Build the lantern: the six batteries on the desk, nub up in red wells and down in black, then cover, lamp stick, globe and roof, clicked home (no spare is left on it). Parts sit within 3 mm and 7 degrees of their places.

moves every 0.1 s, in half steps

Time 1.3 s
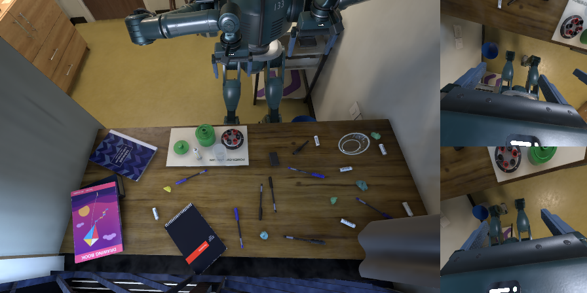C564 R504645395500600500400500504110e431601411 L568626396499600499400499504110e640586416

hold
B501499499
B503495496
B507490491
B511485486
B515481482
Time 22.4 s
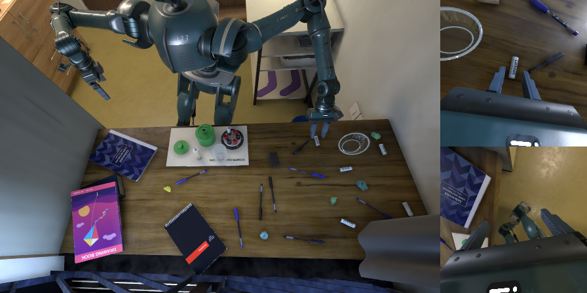C564 R363662408500600500462500593110e329618474 L593703353499587450400500501035e577615442

L499522503e506494485
L501520502e506494485
L502512499e504490486
L501506502e502494492
Le501498497
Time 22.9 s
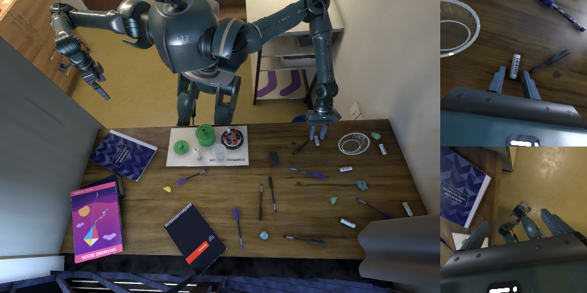C564 R363662408500600500462500593110e329618474 L593707353499587450400500501035e579613438

hold
L500500500500502500465
hold
hold
hold
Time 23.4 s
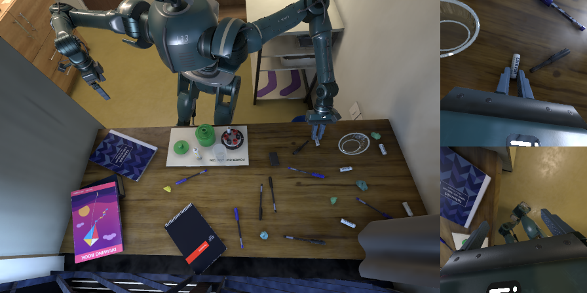C564 R363662408500600500462500593110e329618474 L593707354499587450400500502014e579613439

hold
hold
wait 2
L500496500e500490496
L500490500e500478491
L500476500502498499500e498460483
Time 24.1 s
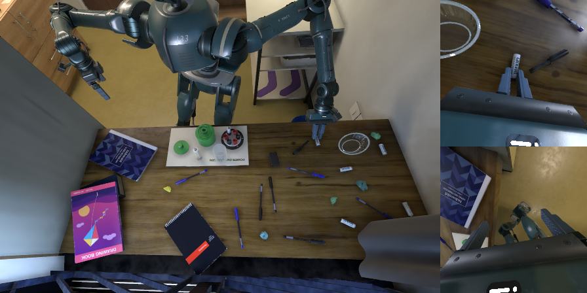C564 R363662408500600500462500593110e329618474 L593706354499587450400500502013e579611438

L496462502509494500500e494448481
L487452500518488499500e490422460
L470448498526482502500e483402434
L445458495536476503500e478398405
L425470493544470506500e480424400
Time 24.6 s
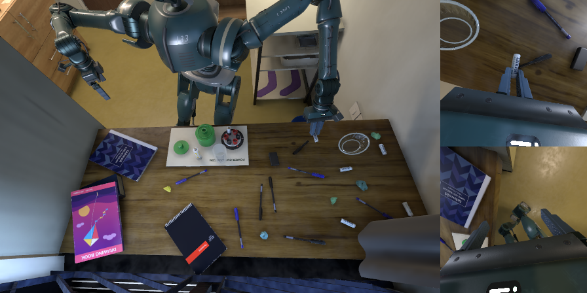C564 R363662408500600500462500593110e329618474 L585694353504596471401500487013e575590424

L415482494549468507500e489460408
L409486495551466511500
L406484494550464516500
L407482491549464519500
L404482491548466522500
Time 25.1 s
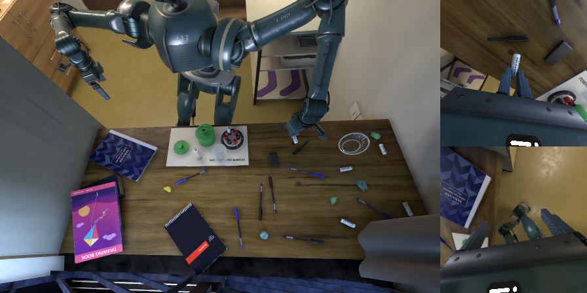C564 R363662408500600500462500593110e329618474 L561690351493599515409500458013e574587402

L403482489547466524500
L401482490546466525500
L400480488543466529500
L399478486540466533500
L398476484540466535500
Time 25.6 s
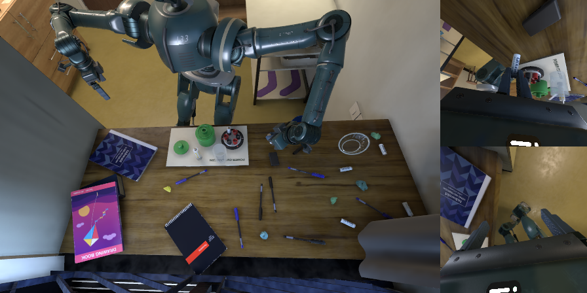C564 R363662408500600500462500593110e329618474 L535684348460580544426500432013e577601386

L398480484535466536500
L399486486532468535500
L414498492526474531500
L432512500519478526500
L455518506511486517500
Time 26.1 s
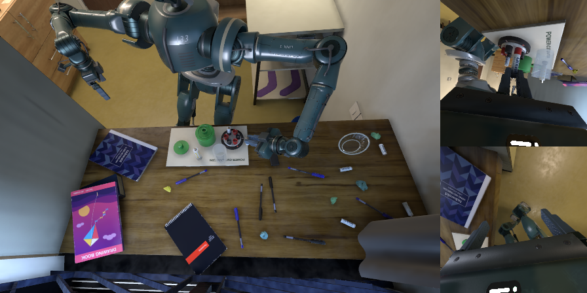C564 R363662408500600500462500593110e329618474 L513683346430553548444501417013e577614378

L474516507506492511500
L488510504
L495504503501498502500
hold
hold
hold
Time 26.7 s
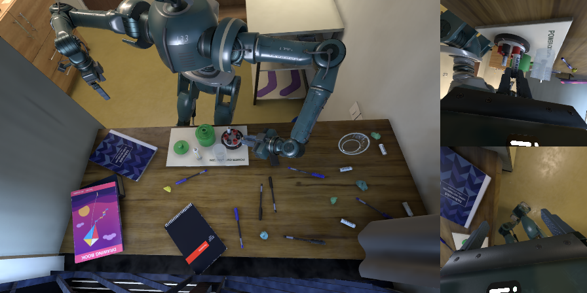C564 R363662408500600500462500593110e329618474 L511685347427550547446501416013e577616377

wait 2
L496500502
L491500505
L478500514
L465500523
L454500529499500503500
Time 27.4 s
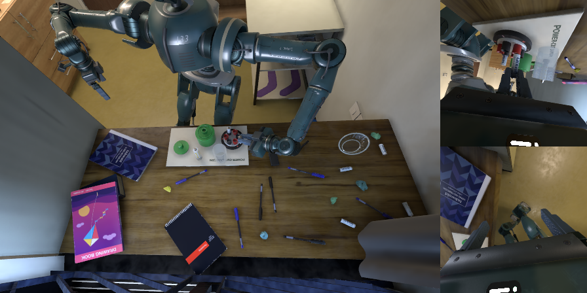C564 R363662408500600500462500593110e329618474 L507685349427550547446501416013e577615378

L451500531
L451502531
L454504529
L463504524
L473504517
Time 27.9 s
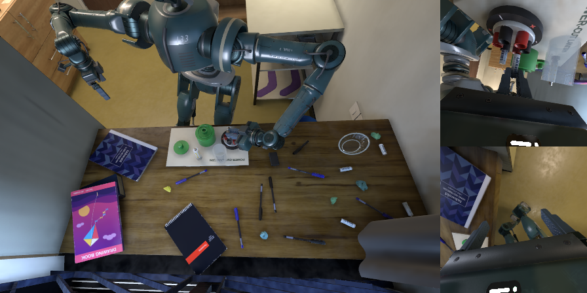C564 R363662408500600500462500593110e329618474 L495686357427550547446500416013e577617377

L484504509
L491502505
hold
hold
hold
L500502500
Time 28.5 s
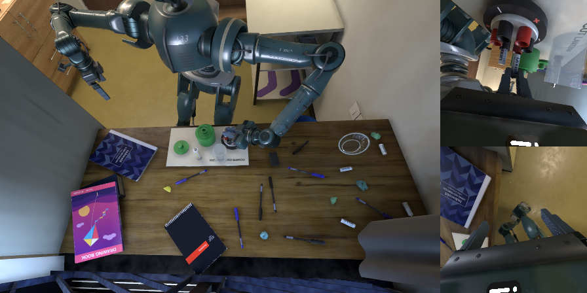C564 R363662408500600500462500593110e329618474 L492686358427550547446500416013e577617377

L501506502
L501510502
L500512500
L500512500
L500512500
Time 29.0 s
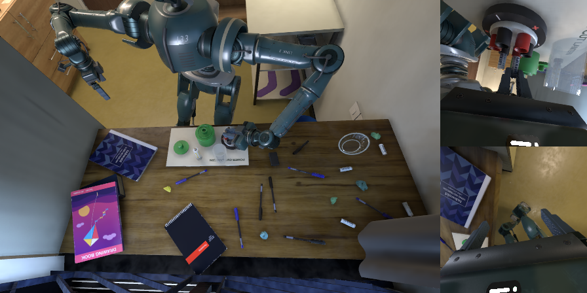C564 R363662408500600500462500593110e329618474 L492689358427549547446500416013e577619376

L500512500
L500512500
L500512500
L500510500
L500510500
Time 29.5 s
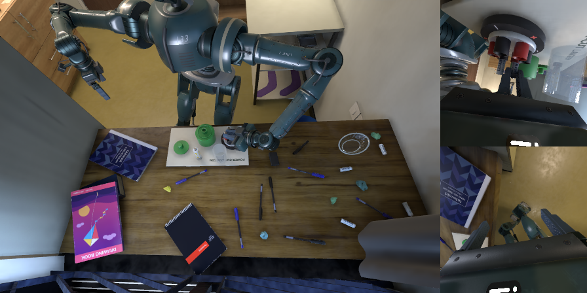C564 R363662408500600500462500593110e329618474 L492692358427549547446500416013e577621375

L500510500
hold
L500506500
hold
hold
L500500500500500500500
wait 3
L500500500500500500510
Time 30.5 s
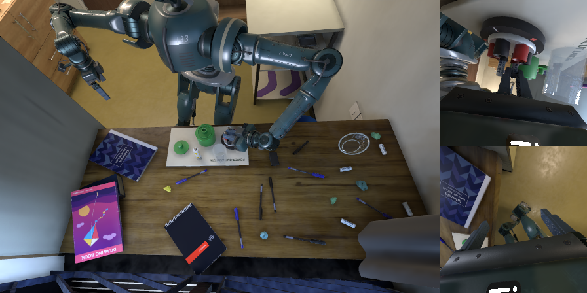C564 R363662408500600500462500593110e329618474 L492692359426549547446500416013e576621375

L500500500500500500506
hold
hold
L502500499
L505502497
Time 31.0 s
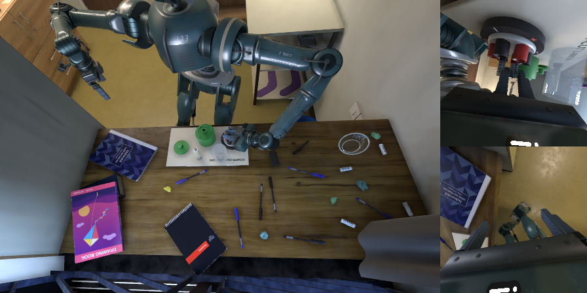C564 R363662408500600500462500593110e329618474 L493692359426549547446500416019e576621375

L511498494499502498500
L519484490498506496500
L524464485496512493500
L518448483492520489500
L503440485488530486500
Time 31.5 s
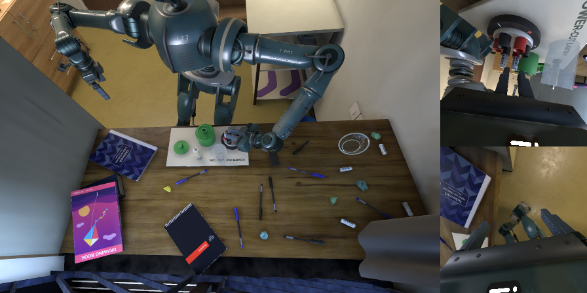C564 R363662408500600500462500593110e329618474 L497686356433554551439500420019e577618376

L480444488484542483500
L462454489481548481500
L454460486476550481500
L453462484473548483500
L454464486475546486500
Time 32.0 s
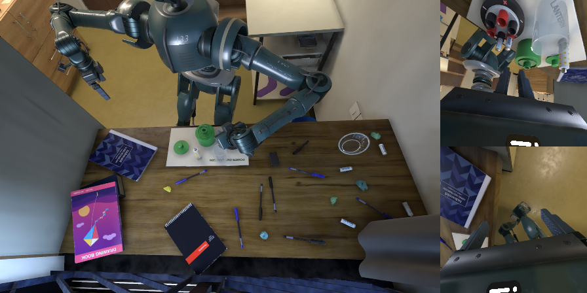C564 R363662408500600500462500593110e329618474 L488674352466573559413499451019e568638363

L459468488478538489500
L473478492487526493500
L486490496494514497500
hold
L498500501
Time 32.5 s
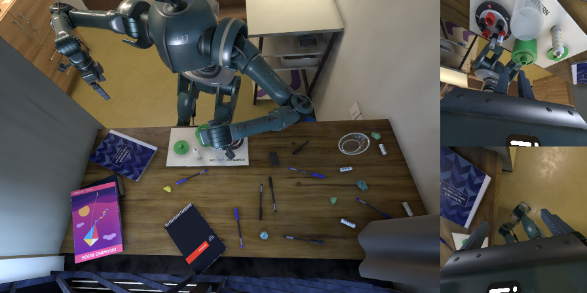C564 R363662408500600500462500593110e329618474 L482669350483581556405500470019e556646353

hold
hold
B500501500
B498504500
B495510500
B491517500
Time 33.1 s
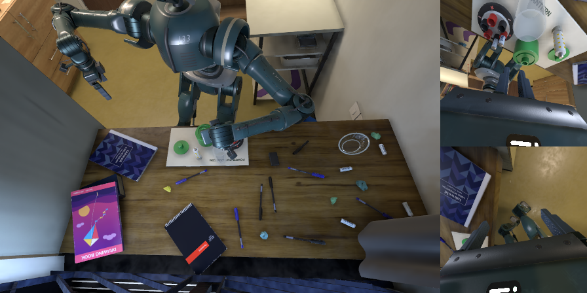C564 R366662408500600500462500593110e331618474 L485669351483581556405500470019e558646353

B488523499
B486527499
B485531499
B483534499
L502500499 B482537499
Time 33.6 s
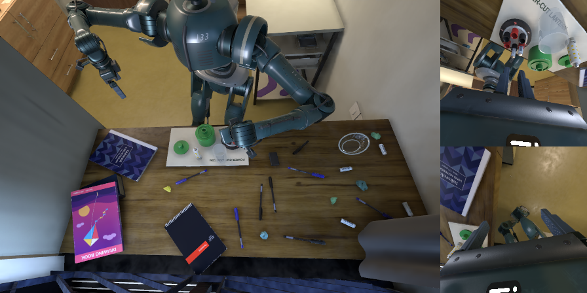C564 R383662409500600500462500593110e347618475 L502669350483581556405500470019e574646352

B481537499
B482537499
B482536499
B483533499
B485530500
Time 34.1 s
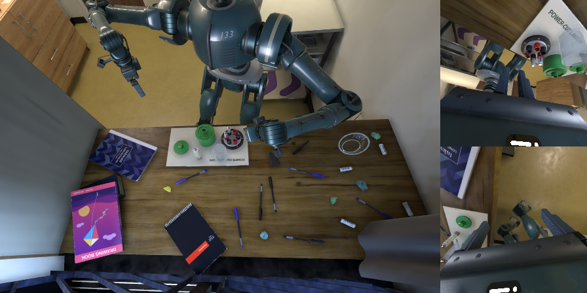C564 R404662409500600500463500593110e368618475 L522669350483581556404500471019e594646352

B488525500
B490521500
B493515499
B495509499
hold
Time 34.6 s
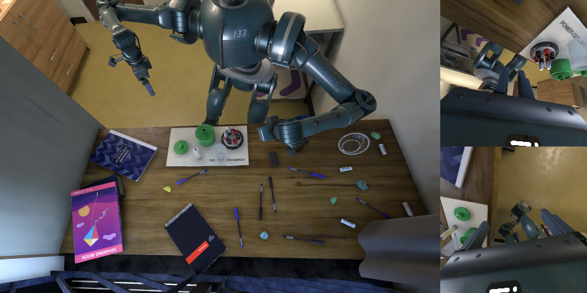C564 R413662409500600500463500593110e379618475 L532669350483581556404500471019e605646351

hold
hold
hold
hold
hold
L507502496497500499516
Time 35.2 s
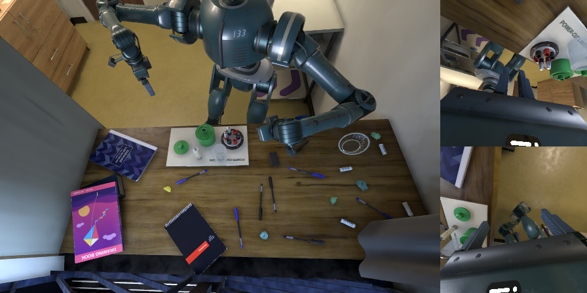C564 R413662409500600500463500593110e379618475 L531669350483581556404500471019e605646352

L518504490495500498500
L540510476489502497500
L563516461481504494500
L585520447473504492500
L599524440467504490500
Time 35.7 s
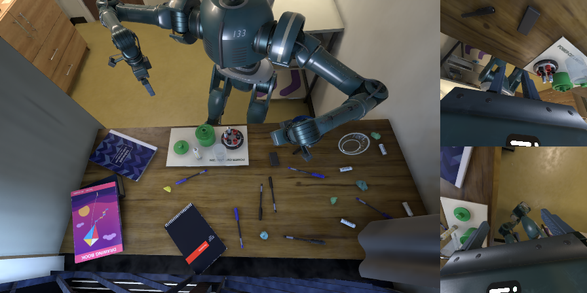C564 R413662409500600500463500593110e379618475 L546672341488590543404500473035e613640357

L605526434466504491500
L609526432466506491500
L609524432465506489500
L609524432465506489500
L608522430464506492500
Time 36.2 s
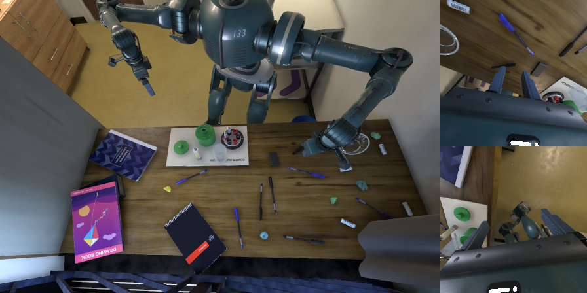C564 R413662409500600500463500593110e379618475 L574679324497599514403501477035e625624371

L608522430464506492500
L609522432464506492500
L609522432464504492500
L606522431465504494500
L606522431465506494500e507484526
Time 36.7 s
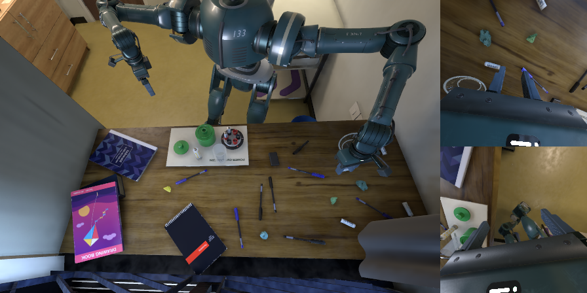C564 R413662409500600500463500593110e379618475 L602684306503598482402500482035e628610381

L606522431463506495500
L606520431463504495500
L606520431463504495500
L603518430463504495500
L601520434463506495500
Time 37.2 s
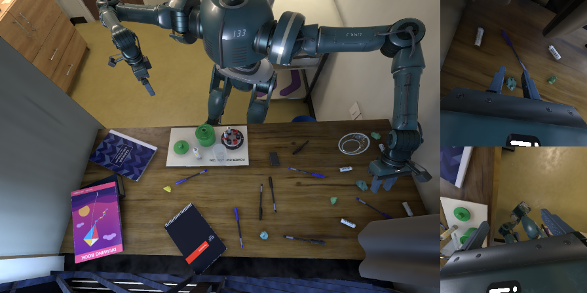C564 R413662409500600500463500593110e379618475 L628689290507589454401500486035e629610384

L596522439466506496500
L589530450471504497500
L578536463475502500500
L562540476479502500500
L550540487484502500500
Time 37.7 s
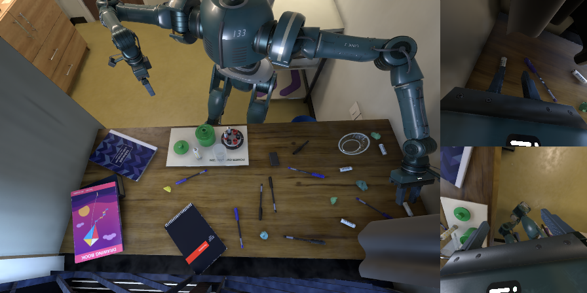C564 R413662409500600500463500593110e379618475 L651697279507574433401500490035e629620379

L535532493488502499500
L522520495
L510510497497500499500
L504506500
hold
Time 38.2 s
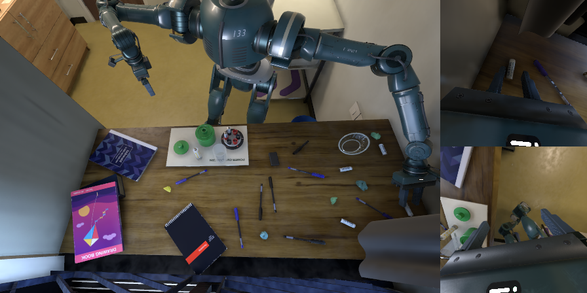C564 R413662409500600500463500593110e379618475 L656701278507571430401500490035e628625377

hold
hold
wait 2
L501502497
L503504496
L506512494
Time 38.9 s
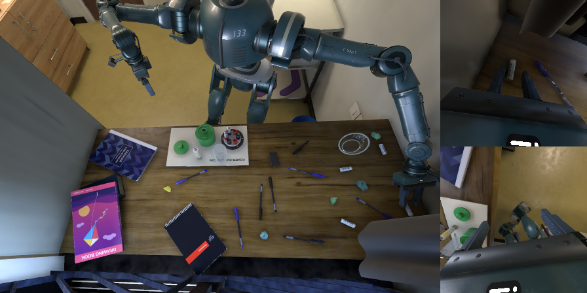C564 R413662409500600500463500593110e379618475 L657702277507571430401500490035e627625376

L507518492500498500500
L505520493
L503518496
L502512499
L502506499
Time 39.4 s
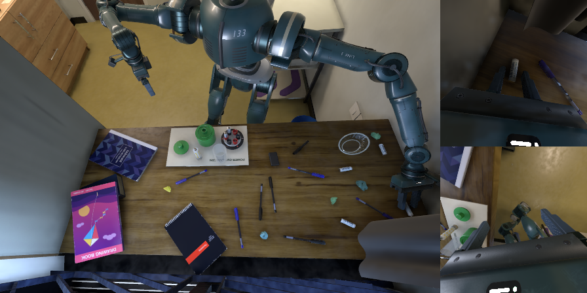C564 R413662409500600500463500593110e379618475 L657706276508571430401500489035e626628373

hold
hold
hold
L500500500500500500465
hold
hold
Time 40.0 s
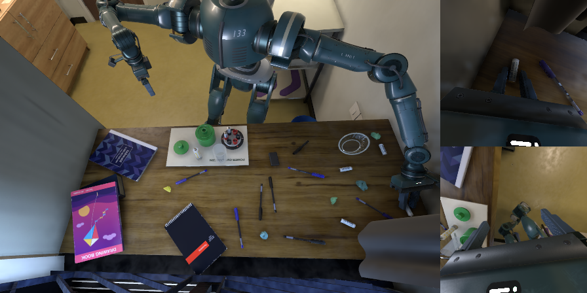C564 R413662409500600500463500593110e379618475 L658706276508571430401500489020e626628372

hold
hold
hold
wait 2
L498498501
L494494501
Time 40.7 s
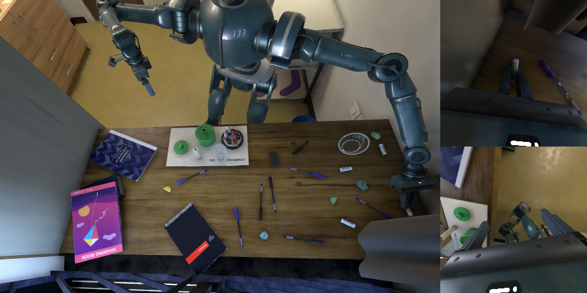C564 R413662409500600500463500593110e379618475 L657706276508571430401500489013e626628373

L485482501
L477470503504498500500
L469460505508494502500
L461456508511492503500
L451450511514492501500
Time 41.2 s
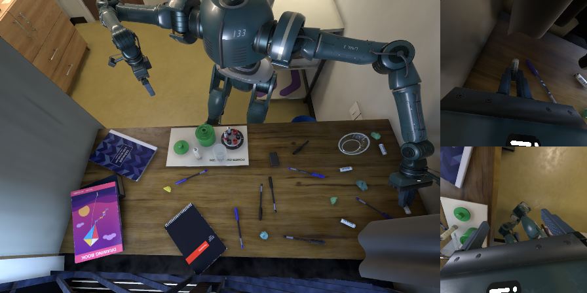C564 R413662409500600500463500593110e379618475 L649697277509575435401499485013e628622378

L437438518520488503500e504452520
L425426529527484504500
L419418539531482506500
L415418544534480509500
L407432550535478511500
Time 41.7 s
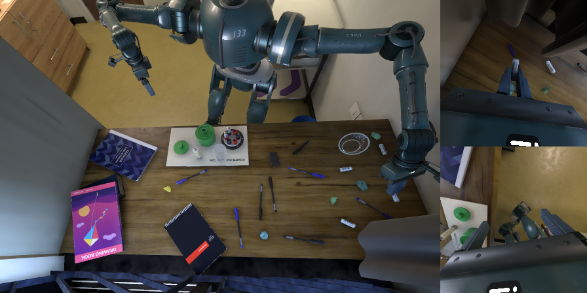C564 R413662409500600500463500593110e379618475 L632680285513588454404500473013e629612383

L397452553536478512500
L388472558534478513500
L380488560534480516500
L375498563535480518500
L371502565535480518500
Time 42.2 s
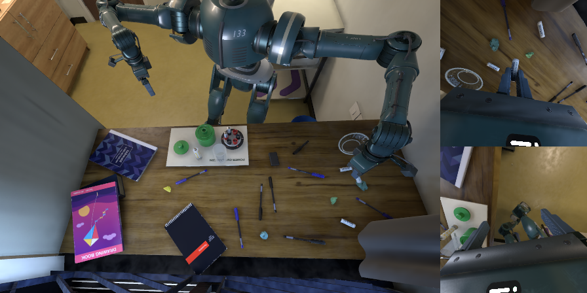C564 R413662409500600500463500593110e379618475 L600672302507599487411500454013e627615378

L370504563534478520500
L370504563532478521500
L369502564532480521500
L368500562531480524500
L370498561529480525500
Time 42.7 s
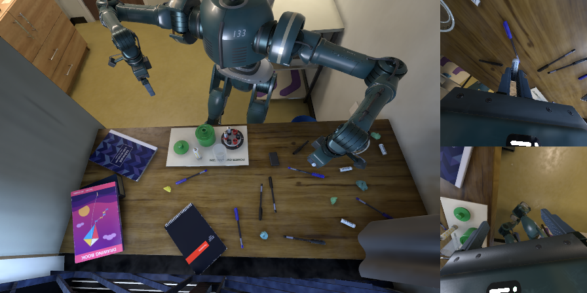C564 R413662409500600500463500593110e379618475 L567673318489598514422500438013e622628367

L370498561529480525500
L369498560528480526500
L370502559528478526500
L372510558526478527500
L374520557524480528500
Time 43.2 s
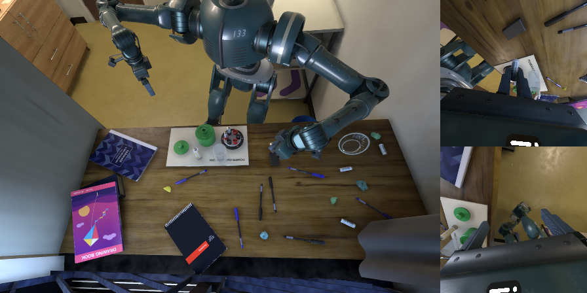C564 R413662409500600500463500593110e379618475 L534674333464587532434500425013e614640359

L379530554522480529500
L388538549521480527500
L407544543518482524500
L429542534512488518500
L455534522507492512500
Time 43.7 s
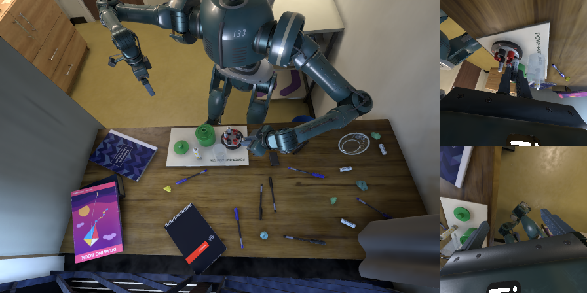C564 R413662409500600500463500593110e379618475 L510683344443573538445500417013e608652357

L474522512504494507500
L489512506
L496506502
hold
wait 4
L498500501
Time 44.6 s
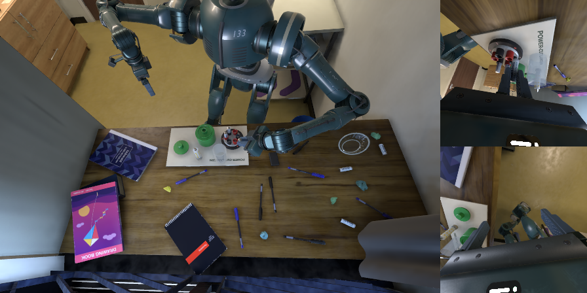C564 R413662409500600500463500593110e379618475 L508686345441571538447500415013e607655357

L491500505
L480500513501500502500
L468500520
L462502523
L461504525
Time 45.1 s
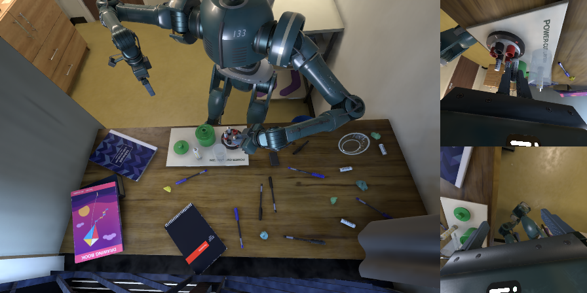C564 R413662409500600500463500593110e379618475 L502686348440571538447500415013e604658356

L468506522
L475506516
L485504510499500503500
L493502504
L498502501500500500500
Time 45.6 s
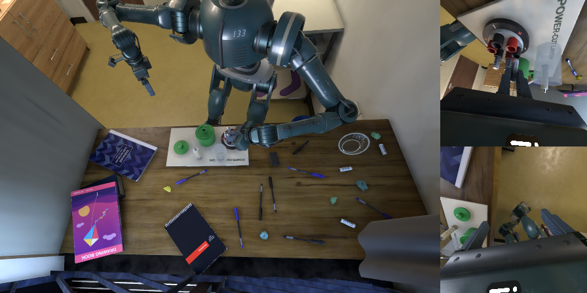C564 R413662409500600500463500593110e379618475 L496687352440570538447499415013e600661355

hold
hold
hold
L500502500
L501506502
L501510502
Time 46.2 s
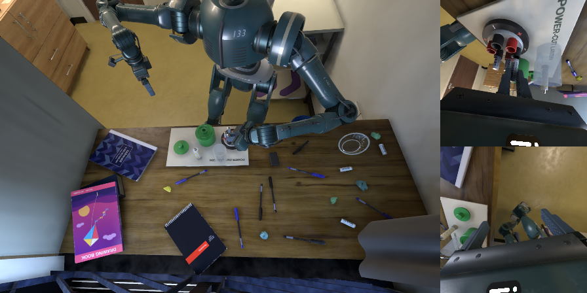C564 R413662409500600500463500593110e379618475 L496688352440570538447500415013e600661355

L503510501
L502512499
L500512500
L500512500
L501512497
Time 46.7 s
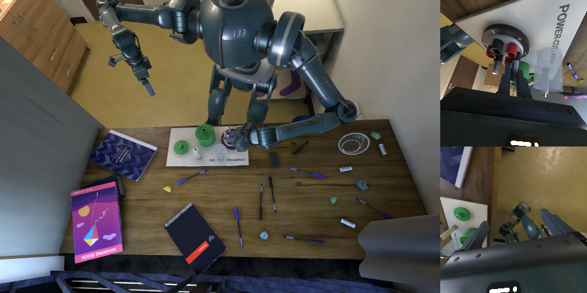C564 R413662409500600500463500593110e379618475 L496691353440570538447500415013e600662356

L501512497
L501512497
L502512499
L502510499
hold
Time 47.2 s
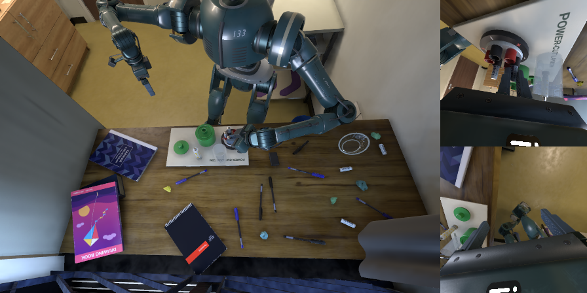C564 R413662409500600500463500593110e379618475 L496694352440570538447500415013e600663356

L501502497
hold
hold
L502500499500500500510
L502500499500500500508
L500500500
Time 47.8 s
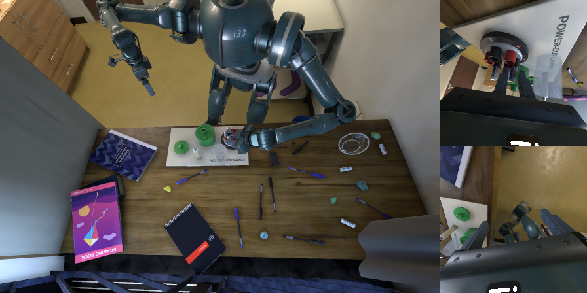C564 R413662409500600500463500593110e379618475 L496694352440570538447500415022e600663356

hold
hold
L502498499
L504494495
L513484491497496499500
